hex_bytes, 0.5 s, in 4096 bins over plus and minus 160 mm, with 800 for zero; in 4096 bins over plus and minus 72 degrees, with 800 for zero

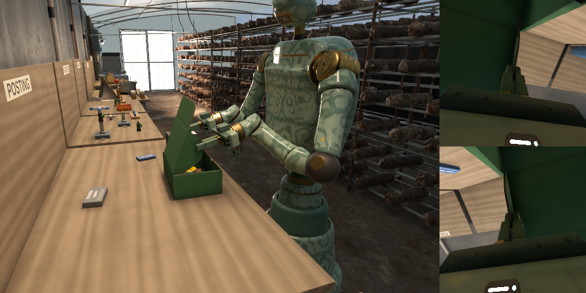R -141 282 1109, -94 21 -26, 26 -1 -96, 3. L -67 285 905, -89 21 -41, 42 2 -91, 4. Base. Camera 457, 0 30 95, 100 0 0

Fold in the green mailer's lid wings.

9F47F67697FA6E6818F679F481076C8086DB7EAF42800800800
